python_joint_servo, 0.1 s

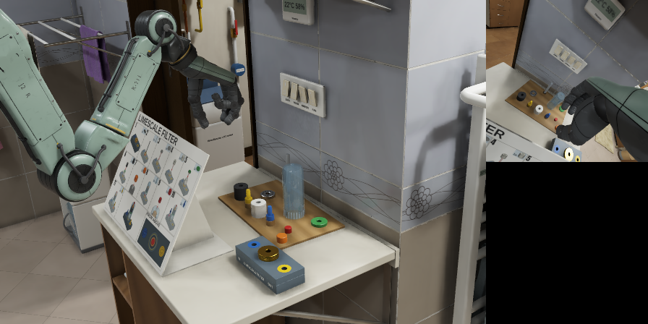R joints -14 11 130 -10 -105 10, 554 103 321, 0 0 -100, 100 -3 0, 35, tips 20 29 148, 30 83 150, 8 83 150, -14 49 80. Torso joints 838. Base. Camera 6 -1056 753, 43 81 -39, 87 -49 -7
arm.servo_j([-0.246, 0.194, 2.264, -0.170, -1.827, 0.173])
arm.gripper.move(0.035)
arm.move_thumb(0.020, 0.029, 0.148)
arm.move_index(0.030, 0.083, 0.150)
arm.move_middle(0.008, 0.083, 0.150)
arm.move_ring(-0.014, 0.049, 0.080)
torso.move(0.838)
base.move(0.000, 0.000, 0.000)

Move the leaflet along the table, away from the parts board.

arm.servo_j([-0.383, 0.191, 2.244, -0.242, -1.820, 0.256])
arm.gripper.move(0.036)
arm.move_thumb(0.020, 0.029, 0.149)
arm.move_middle(0.008, 0.084, 0.150)
